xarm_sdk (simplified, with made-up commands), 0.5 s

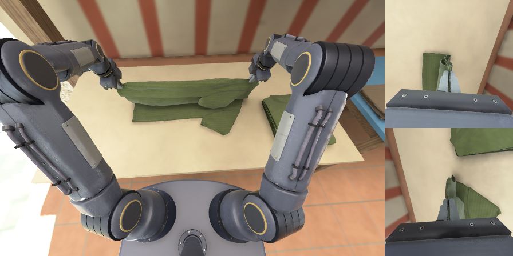R 635 -284 215, 35 2 -94, -93 -12 -35, 4. L 575 342 228, 35 3 -94, 93 12 35, 4. Base. Camera 42 1 732, 52 0 -86, 1 -100 0
right.set_servo_cartesian([634.8, -284.4, 215.0, -159.6, -1.3, -83.0])
right.set_gripper_position(28)
left.set_servo_cartesian([575.1, 341.7, 228.0, 159.3, 1.0, 97.0])
left.set_gripper_position(29)
base.move(0.0, 0.0, 0.0)

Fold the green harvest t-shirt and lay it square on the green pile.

right.set_servo_cartesian([610.1, -286.4, 193.2, -158.7, -1.3, -83.1])
right.set_gripper_position(26)
left.set_servo_cartesian([548.5, 340.1, 203.6, 158.7, 1.2, 97.0])
left.set_gripper_position(39)
base.move(0.0, -0.1, 0.0)
